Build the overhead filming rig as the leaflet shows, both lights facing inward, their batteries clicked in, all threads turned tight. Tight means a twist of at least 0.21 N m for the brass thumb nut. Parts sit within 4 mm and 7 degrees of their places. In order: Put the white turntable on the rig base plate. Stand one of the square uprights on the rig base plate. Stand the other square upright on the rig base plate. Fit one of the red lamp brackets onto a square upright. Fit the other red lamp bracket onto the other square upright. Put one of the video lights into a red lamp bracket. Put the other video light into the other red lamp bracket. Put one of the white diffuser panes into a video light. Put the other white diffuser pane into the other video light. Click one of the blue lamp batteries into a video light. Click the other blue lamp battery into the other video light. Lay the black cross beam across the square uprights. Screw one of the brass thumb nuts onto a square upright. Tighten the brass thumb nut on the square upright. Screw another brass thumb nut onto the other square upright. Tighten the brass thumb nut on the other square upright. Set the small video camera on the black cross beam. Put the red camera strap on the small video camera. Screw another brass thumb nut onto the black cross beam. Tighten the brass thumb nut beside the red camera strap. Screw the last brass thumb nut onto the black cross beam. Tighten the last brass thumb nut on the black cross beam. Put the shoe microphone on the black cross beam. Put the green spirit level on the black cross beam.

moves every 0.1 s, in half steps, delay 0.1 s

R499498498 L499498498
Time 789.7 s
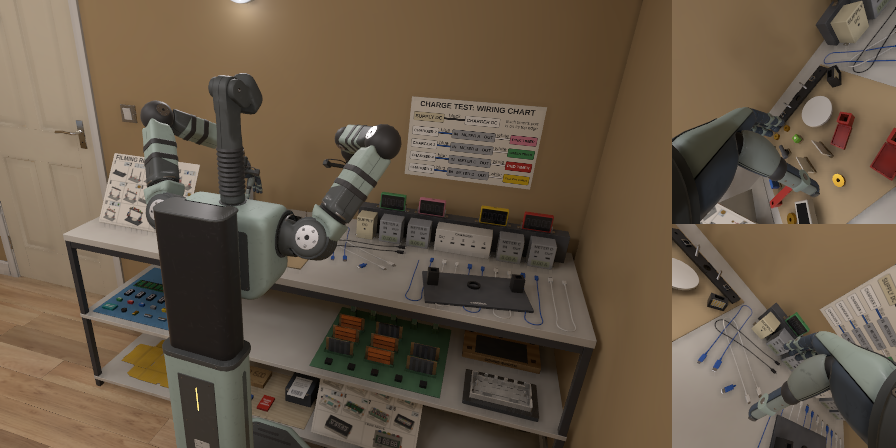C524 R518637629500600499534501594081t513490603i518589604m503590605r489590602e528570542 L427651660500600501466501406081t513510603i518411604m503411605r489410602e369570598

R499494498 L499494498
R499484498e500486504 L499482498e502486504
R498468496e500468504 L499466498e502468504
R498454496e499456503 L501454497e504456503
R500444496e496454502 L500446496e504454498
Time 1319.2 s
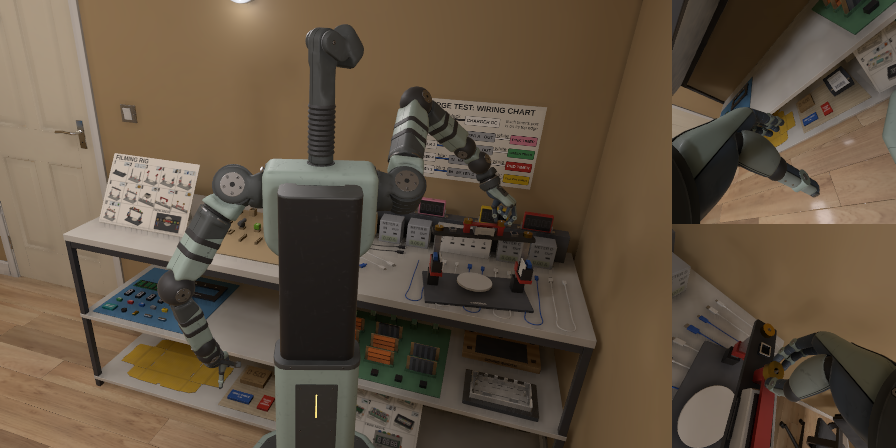C524 R634644597501600501570500428020t513523604i521556605m505555605r492536547e558555595 L412772557500600500503500400081t513510603i518411604m503410605r489410602e401660511

R501500501500616503500
R503500500500616503500
R501500499500616503500
R501498499500616503500
R501498499500618503500
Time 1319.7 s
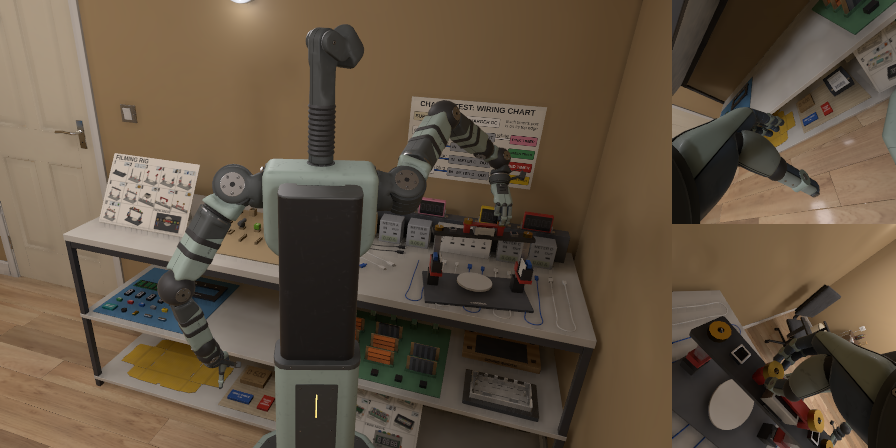C524 R634644598501600500483500402020t513523604i521556605m505555605r492536547e576562592 L412772557500600500503500400081t513510603i518411604m503410605r489410602e401660511

R501498499503618503500
R500498500503592503500
R499498499503546503500
hold
hold
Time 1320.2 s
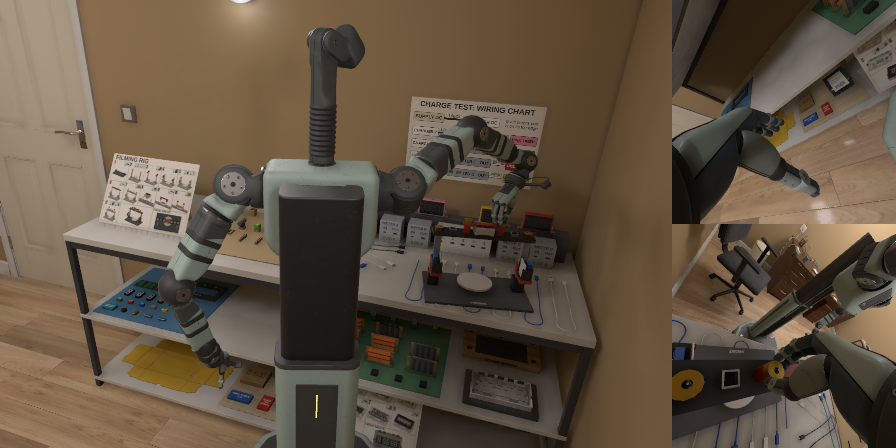C524 R634644597501600500421501439020t513523604i521556605m505556605r492536547e594570583 L412772557500600500503500400081t513510603i518411604m503410605r489410602e401660511

hold
hold
R500498497500492500500t502516495i498492498m499493498
R500496497500478500500t501505499i499497500m500497500
R499492499500442500500t500499500i501500500m501500500
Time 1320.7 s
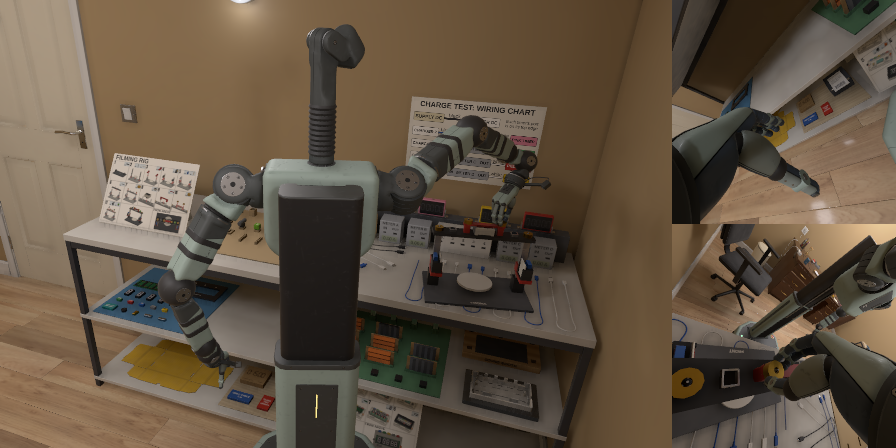C524 R634644597500600500423500436020t514523604i520557605m505556605r492536547e594570583 L412772557500600500503500400081t513510603i518411604m503410605r489410602e401660511

R499488499500406500500i501500500m501500500
R499486499500388497500t500499500i500500499m500500499
R499490499500384497500t500499500i499501500m500500499
R497494497500386500500t500497500i500503500m500503499e401460529
R498498496500386500500t499496500r500499502
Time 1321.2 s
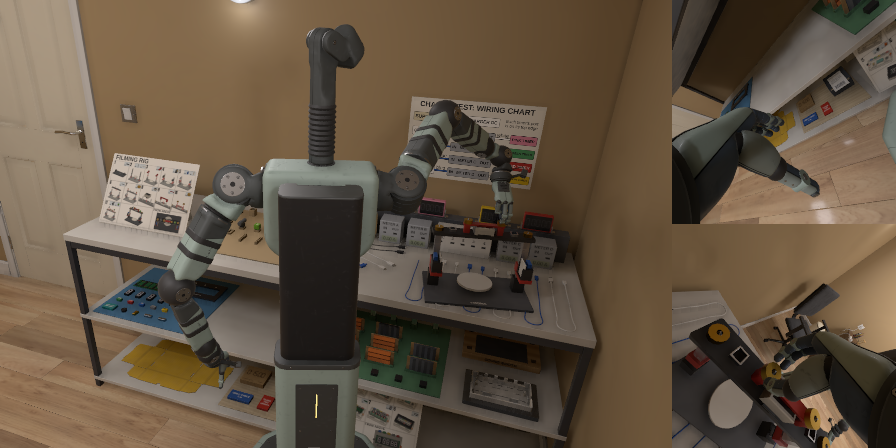C524 R634642598500600500502500400024t514522604i521559605m505557605r492536547e577562592 L412772558500600500503500400081t513510603i518411604m503410605r489410602e401660511

R500498497501386499500i500501500r500499504
R499498499500386497500i499500500r500499505
R499498499500384497500i499500500r500499505
R500498497501384499500r500499504
R501498499501384499500t499500500
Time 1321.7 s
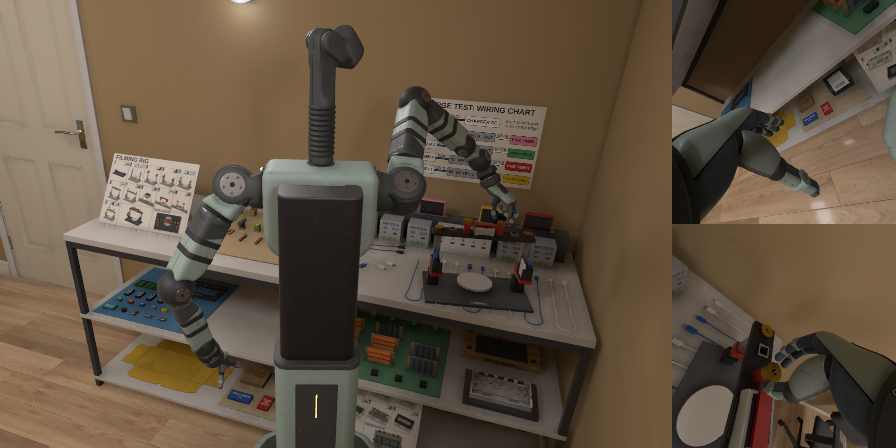C524 R634642597500600500588500452030t513518604i520560605m506560605r492534553e555553594 L412772557500600500503500400081t513510603i518411604m503410605r489410602e400660511

R501500499501386499500e524468465
R501502499501390499500
R501504499501394499500
R503508497501394499500
R503508497500392497500
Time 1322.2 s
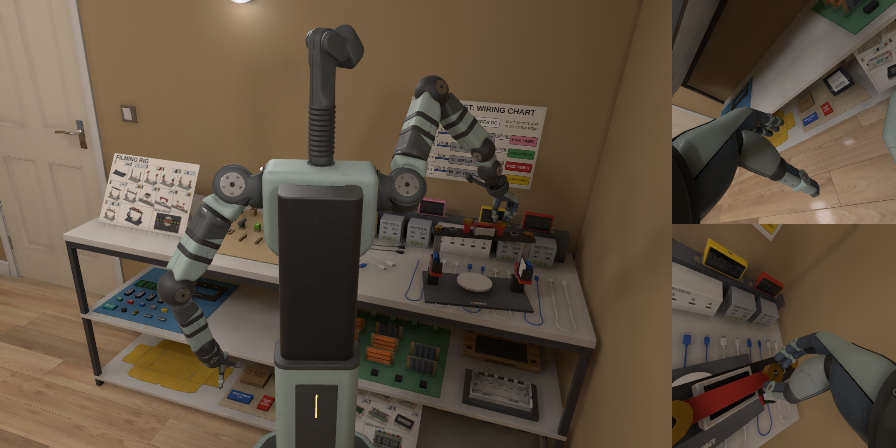C524 R633643597500600500587500549030t512518604i520560605m506560605r492534555e564544583 L412772557500600500503500400081t513510603i518411604m503410605r489410602e401660511

R503506497500422497500
R501502499501464499500
hold
hold
hold
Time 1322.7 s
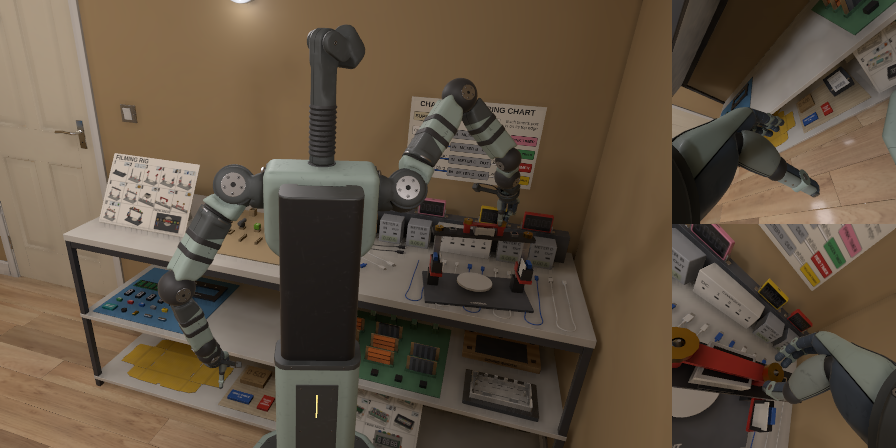C524 R634644597501600501557499582030t512518604i520560605m506560605r492534555e579544571 L412772557500600500503500400081t513510603i518411604m503410605r489410602e401660511

hold
R501500496
R501502496
hold
hold
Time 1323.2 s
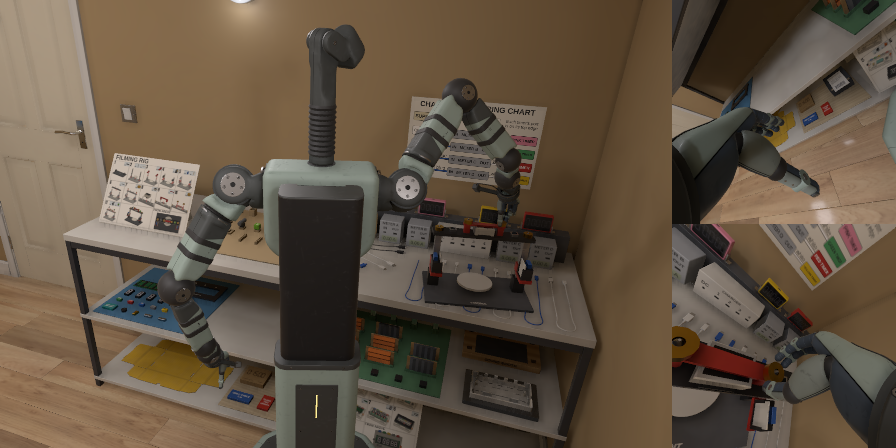C524 R634644597500600501557499582030t512518604i520560605m506560605r492534555e579544571 L412772557500600500503500400081t513510603i518411604m503410605r489410602e401660511

R499498499499500501500i500499500
R499498499499502501500t500504500i500496500m500497500
R500498500500506500500t500505500i500495500m500496500
R499498499500512500500t500505500i500495500m500496500
R499498499500526500500t500499500i500499500m500496500
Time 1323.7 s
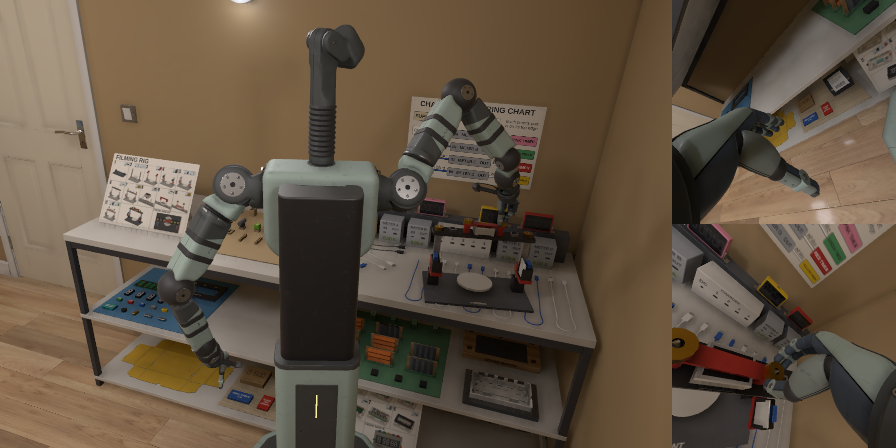C524 R634644597500600500559500580024t513521605i520557605m506557605r492534555e579544571 L412772557500600500503500400081t513510603i518411604m503410605r489410602e401660511

R499498499500542500500t501506498i499497499m500499499
R499500499499568501500t502514496i499494498m500496498r500500498
R496500499499592501500t502517496i499493498m499496498
R494498500499602499500i499492498m499495498r500500497
R497498500499604499500t503517495i499491497m499494498e420536568
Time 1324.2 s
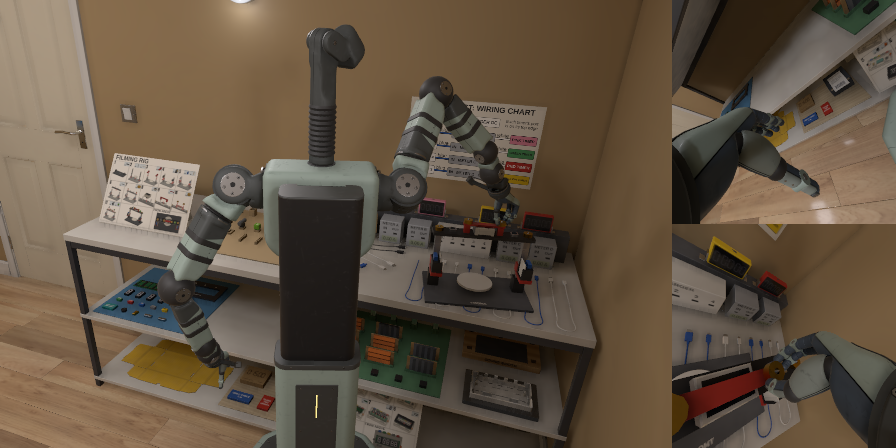C524 R634644597499600499594501535021t511523604i520556605m505556604r492534553e566545582 L412772557500600500503500400081t513510603i518411604m503410605r489410602e401660511

R497500500500604500500t504518494i498489497m500492497r500500498
R499500499500606500500t505518494m500491497r500500498
R497498497500606500500i498488497r500500498
R497498497500598500500r500500498
R499498499500562500500
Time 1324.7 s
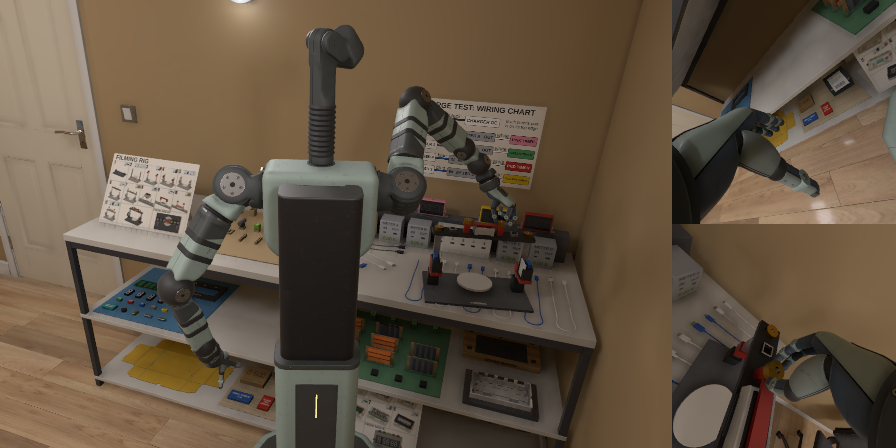C524 R633644597500600500583500444020t513524604i520557606m505556604r492534550e555553594 L412772557500600500503500400081t513510603i518411604m503410605r489410602e400660511

Rr500501498
Rt503515496i498489497m500494498
R497498497t502512497i498491498m500495499
Rr500501499
Ri499491497m500495498
R499500499500506500500t502515496i499490497m500494498
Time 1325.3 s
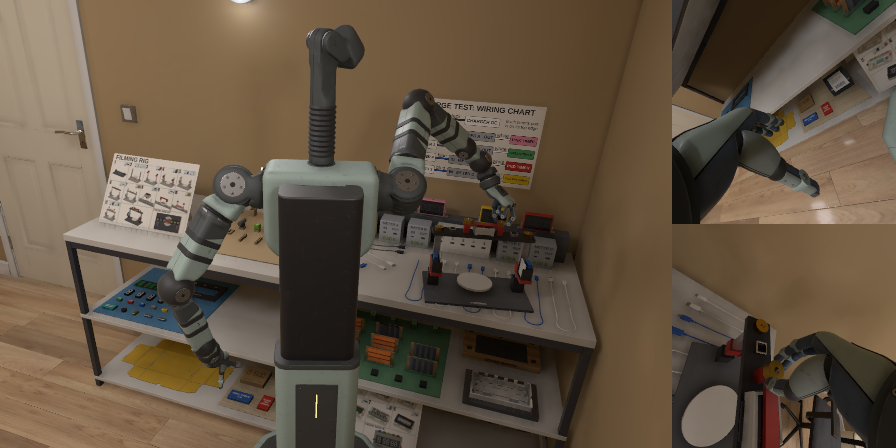C524 R634644597500600500572500430021t513523604i520557606m505556605r492535547e557555595 L412772557500600500503500400081t513510603i518411604m503410605r489410602e400660511

R499500499500524500500t502517495i499489497m500493497r499501500
R499498499500544503500t503519494i498488497m500492497
R499498499500552503500t502512496i498491497m500495498
R500498497500554500500t502514496i498490497m499494498
R500498497500554500500t502512496i499491497m499495498
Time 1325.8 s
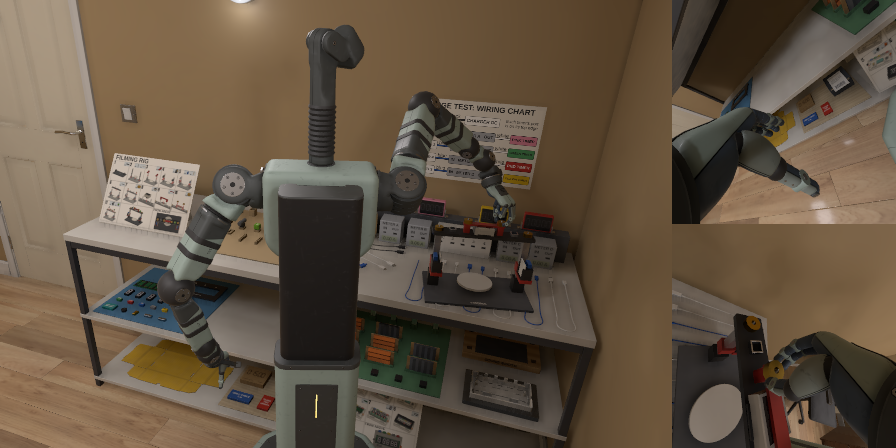C524 R633644597499600500551500414021t512523604i520557606m506556605r491536547e562557595 L412772557500600500503500400081t513510603i518411604m503410605r489410602e400660511

R499498499500554500500t503513497
R500498500500552500500i499492498
R499498499500548500500t505515496i498491498m500494498
R499498499500530500500t506517494i498490497m500493497
Rt507519494i498489497m500492497
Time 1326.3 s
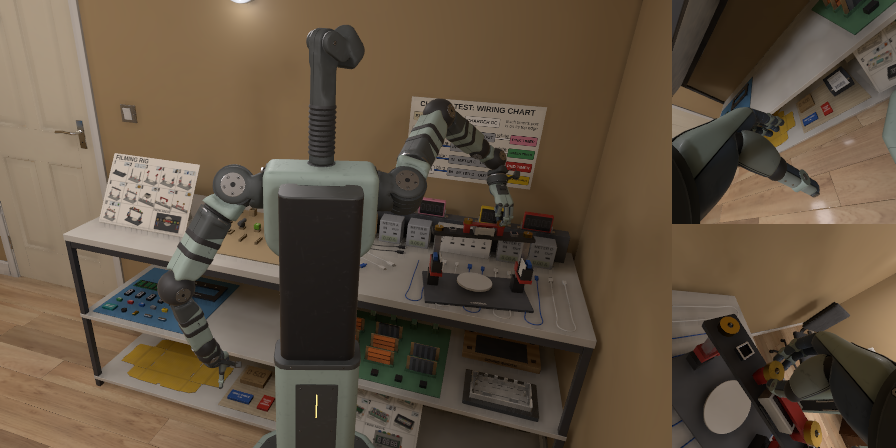C524 R634644598500600500506500400020t510523604i521556605m505556605r491536547e573561593 L412772557500600500503500400081t513510603i518411604m503410605r489410602e400660511

Rt508519494
Rt509518494
hold
hold
Rt509518494i497488496
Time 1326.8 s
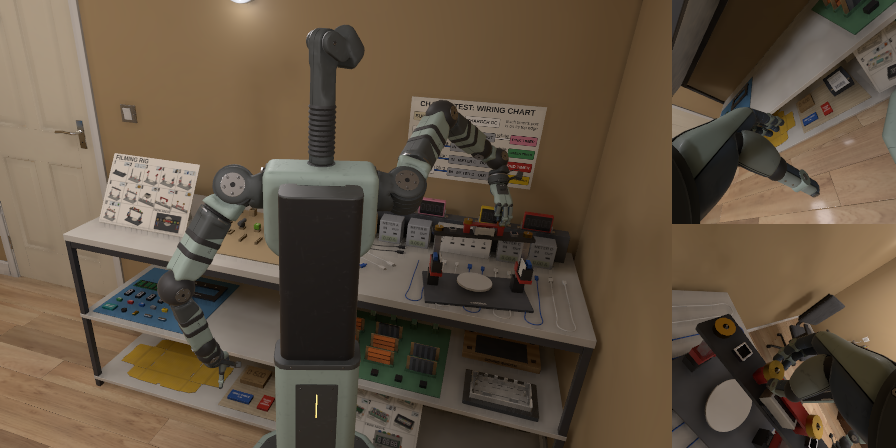C524 R634644598500600499501499400020t510524604i521556605m505556604r491536547e574562593 L412772557500600500503500400081t513510603i518411604m503410605r489410602e400660511

R499496499
hold
hold
R500496497500520500500
R500496497500540500500
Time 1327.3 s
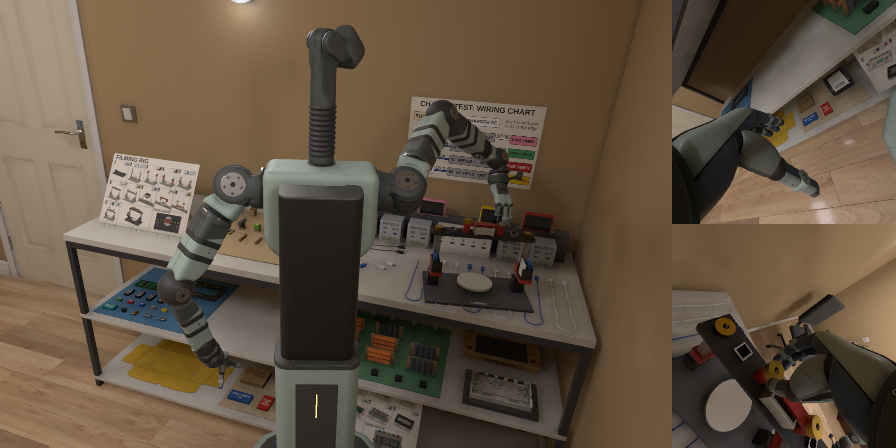C524 R634644598500600499502499400020t510524604i521556605m505556604r491536547e574562593 L412772557500600500503500400081t513510603i518411604m503410605r489410602e400660511

R501496496500550500500t510519494
R500496497500546500500
R497496497500530500500
hold
hold
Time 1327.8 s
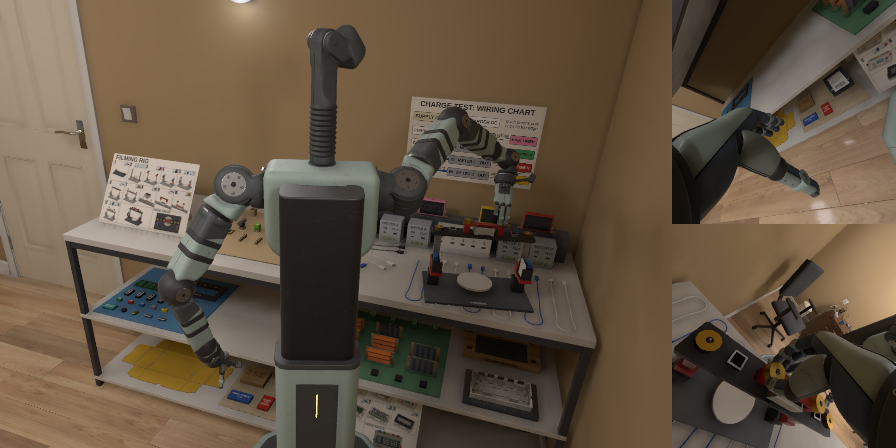C524 R634644598500600499468499405020t512523604i520555605m505557605r491536547e583566590 L412772557500600500503500400081t513510603i518411604m503410605r489410602e400660511

R496496499500520500500
R496496499500540500500
R497496497500548500500
R494496497500546500500
R493496499501530501500t505518494i498491497m500490496
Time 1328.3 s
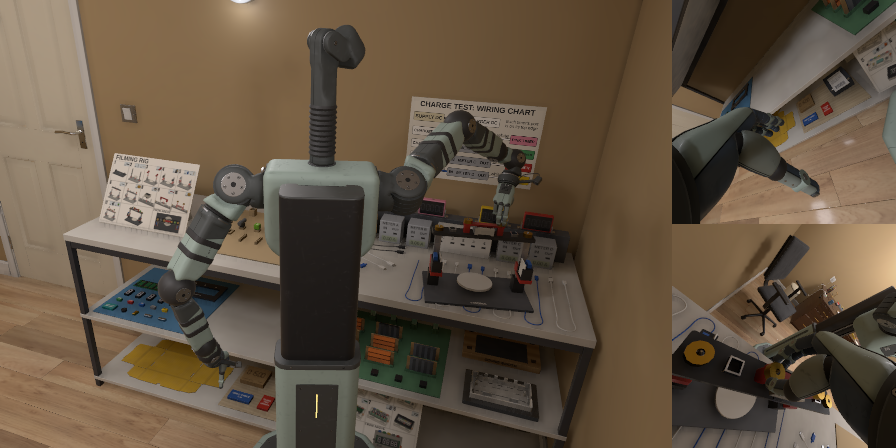C524 R635644597500600499447499415019t514524604i520554605m505557605r491536547e587568588 L412772557500600500503500400081t513510603i518411604m503410605r489410602e400660511

hold
R490496502500502500500t499516494i498494498m499490496
hold
R490496502500498500500t498511496i499496498m500493497
R490496502501492501500t499504499i500498499m501497499
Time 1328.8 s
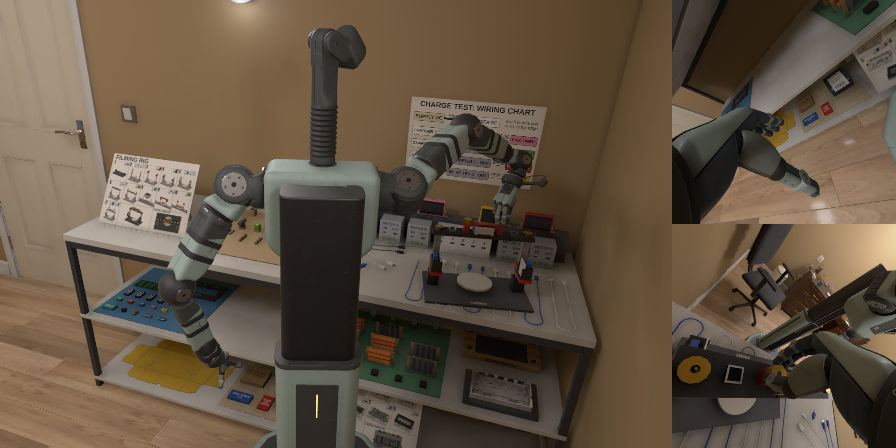C524 R635644597500600499436500423015t519526604i519551604m505556604r491536547e590569586 L412772557500600500503500400081t513510603i518411604m503410605r489410602e401660511

R490494502501478501500t501500500i501500500m501500500
R493488502500446500500t501500500i500501500m500501500
R493484502500414500500t499500500m500501500
R493492502500400500500t498500500i499500500m500502500
R496506499501402499500t498497500i500502500m500503500
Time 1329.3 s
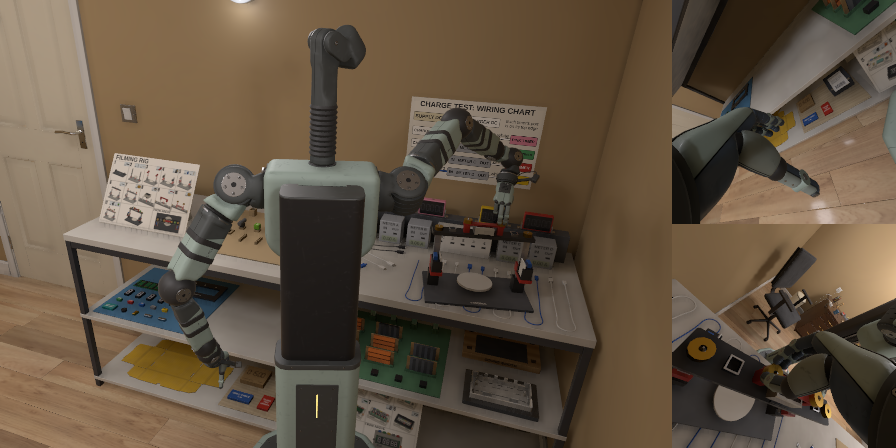C524 R634643598499600500468499405019t521524604i520554604m506557604r491536547e582565590 L412772557500600500503500400081t513510603i518411604m503410605r489410602e400660511

R500510497500438500500i500503500e444482517
R503508500500474500500m500501500
R506508500m500499500
Ri501503501m500499500
hold
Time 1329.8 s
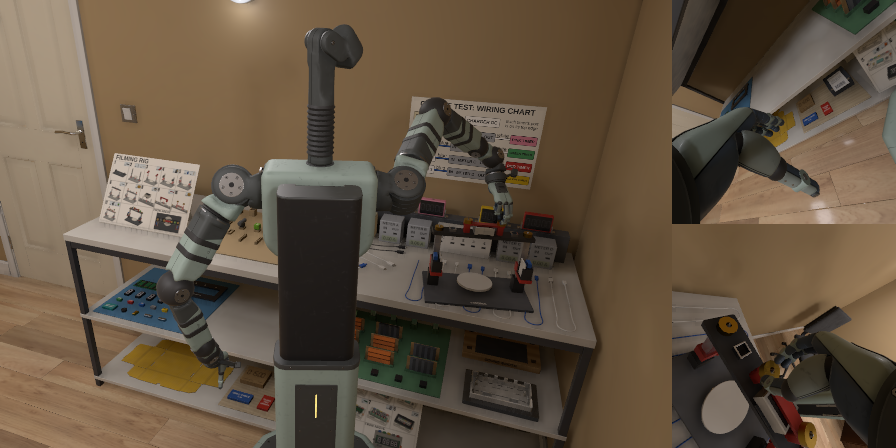C524 R633643598500600499513499401023t519521604i519555603m506560604r491536547e570561594 L412772557500600500503500400081t513510603i518411604m503410605r489410602e401660511

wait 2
Ri500498500
hold
Ri499497500
hold
Rt497499500i499500500m500501501r500499502
Rt494502501i500501501m500498501r501498508
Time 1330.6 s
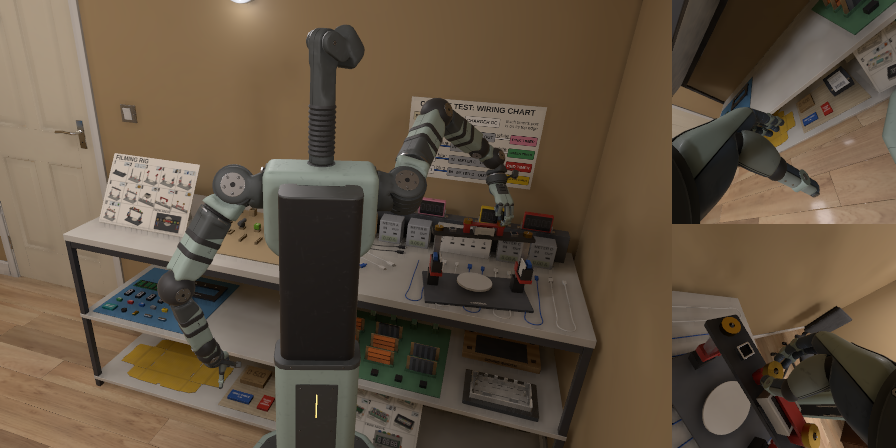C524 R634644598500600499514499401025t519521604i520558605m506559604r491536547e571561594 L412772557500600500503500400081t513510603i518411604m503410605r489410602e401660511

R499500499501502501500t494503500i500501500m500496500
R499500499501506501500m500495500
R499498499501510499500t499504499i500496499m499498499
R499498499500520500500t501512497i499492499m499495498r500500499
R499500499500534500500t502519494i499489498m499491496r500500497
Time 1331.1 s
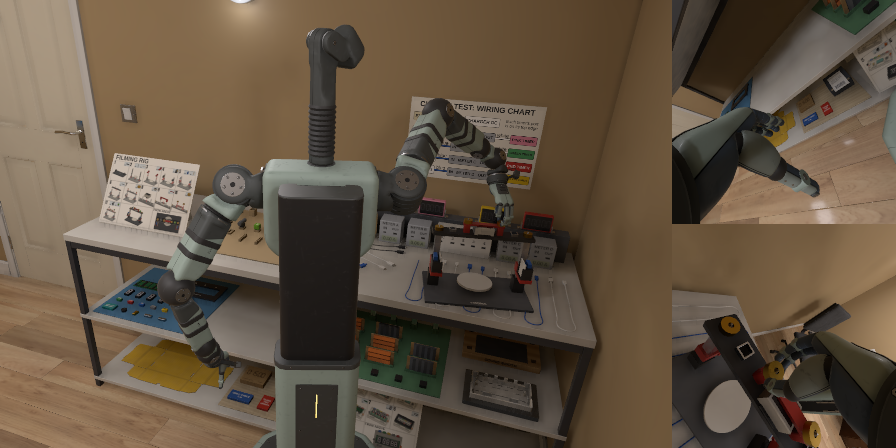C524 R634644598500600500510500400024t513522604i520559605m506558606r492534555e572561594 L412772557500600500503500400081t513510603i518411604m503410605r489410602e401660511

R500500497500544500500t503520493i498489497m500490496
R500498497500548500500i498489497r500500498
R499500499500546500500m500489496r500500498
R499500499500546500500t507520493r500500498
R497500497501546501500t508520493r500500498
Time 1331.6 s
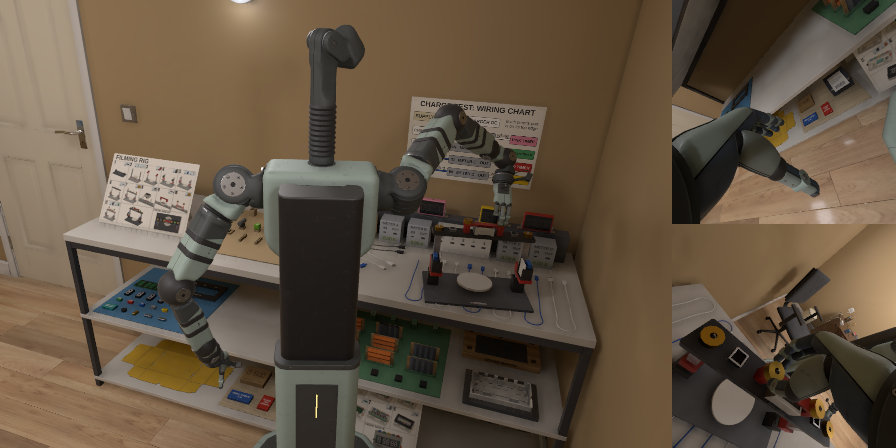C524 R634644598500600500473500404020t510524604i520556605m506557605r492534551e581565591 L412772557500600500503500400081t513510603i518411604m503410605r489410602e401660511

R497500497501546501500
R497498497500534500500t510520493r500500498
R496498499500518500500
Rt512520493r500501498
hold
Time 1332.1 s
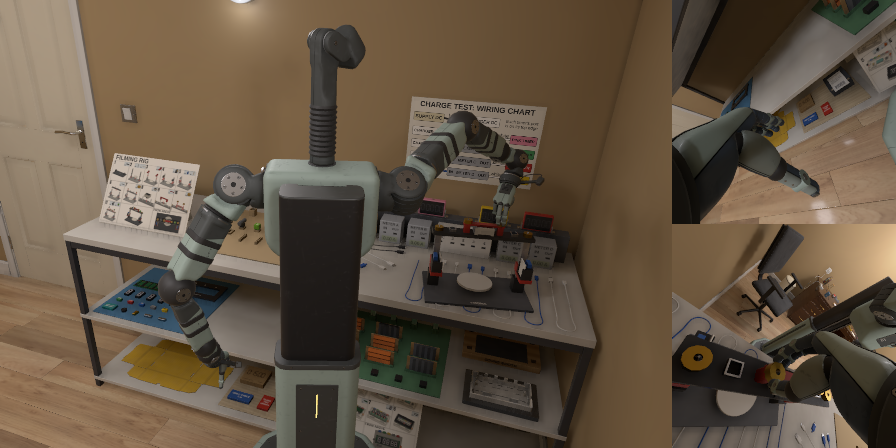C524 R634644598500600500444500417020t508524604i521555605m506558605r492534549e588568587 L412772557500600500503500400081t513510603i518411604m503410605r489410602e401660511

Rt513520493
Rt506510498i499496499m499495498
Rt499500500i499500500m500500501r500499501
Rt499500500i500501500m500501500
Rt500499500
R499500499i500501500m500501500
Rt501499500m500502500
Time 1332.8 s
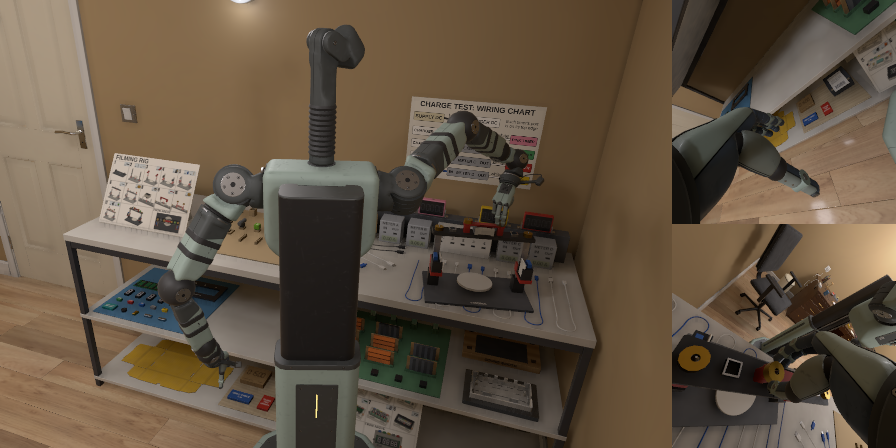C524 R634644598500600500443500418023t507522604i521557605m506559605r492534548e588568587 L412772557500600500503500400081t513510603i518411604m503410605r489410602e401660511

Rt501496500i500503500m500504500
Rt500497500
Ri500502500m500501500
Rt501498500i499501500m500499500r500500502
Rt503499500r500500504
Rt504499500m499499500r500499505
